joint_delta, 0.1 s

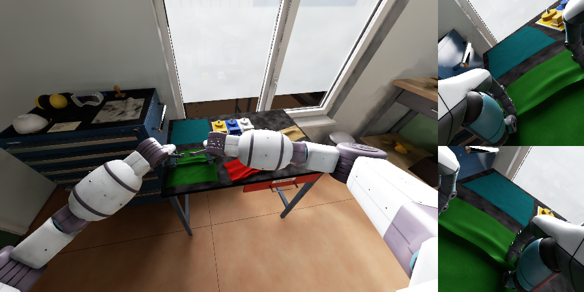R joints 83 38 -80 110 28 -77 75, 705 -54 821, 0 0 -100, 100 0 0, 19, tips 21 39 154, 30 82 155, 6 76 155. L joints 59 39 -49 112 23 -80 52, 706 138 818, 0 0 -100, -100 1 0, 0, tips 24 -57 146, 30 -74 151, 6 -60 152. Torso joints 465. Base. Head -10 45. Camera 203 -14 1427, 70 -12 -71, -17 -99 0

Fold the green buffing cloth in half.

R498501499500496501501492t500506500i500500501m500496500 L499499499498500501500500t500495499i500505499m501506499 B500500500 E501500
